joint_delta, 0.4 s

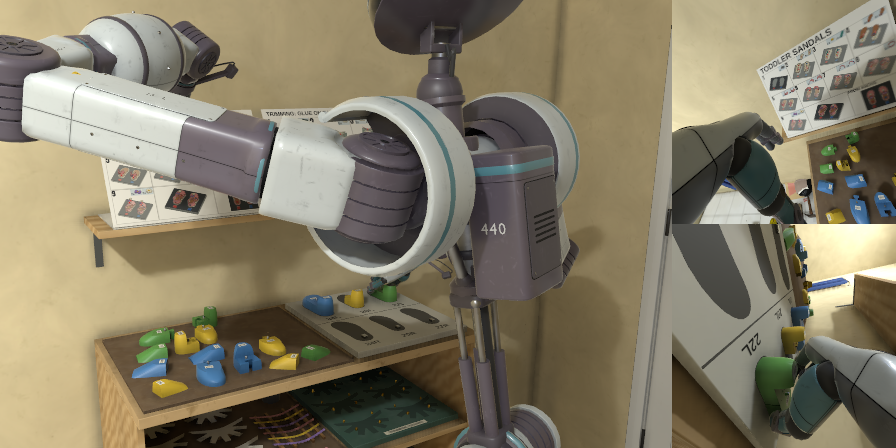R joints 16 53 3 68 101 -52 -125, 661 -709 43, 67 -25 -70, 34 94 0, 28, tips 22 24 153, 22 90 155, 8 56 78. L joints 118 41 -89 113 73 -86 73, 649 67 520, 0 0 -100, -100 0 0, 119, tips 22 14 152, 30 -130 154, 6 -130 154. Torso joints 558. Camera -486 877 688, 63 -75 -22, -77 -64 0

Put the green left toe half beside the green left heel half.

R499501501501500500500503t500499500i500502500m500500500
